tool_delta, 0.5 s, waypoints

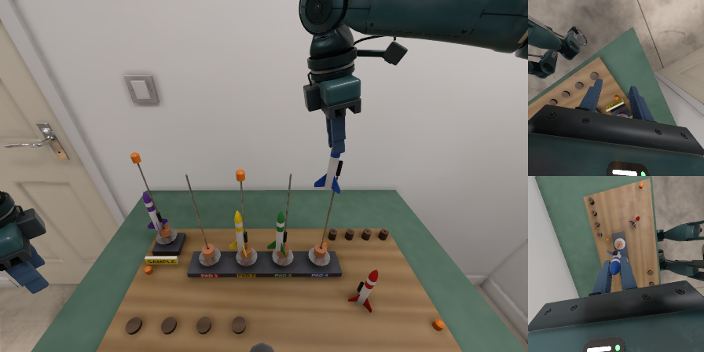R 135 178 360, 24 97 0, 2 0 -100, 16. L -396 349 206, -3 100 -3, -71 0 71, 47. Base. Head 0 35. Camera 577, 0 57 82, 100 0 0

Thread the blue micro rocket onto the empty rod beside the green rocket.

R477504604500500500498 B500500500
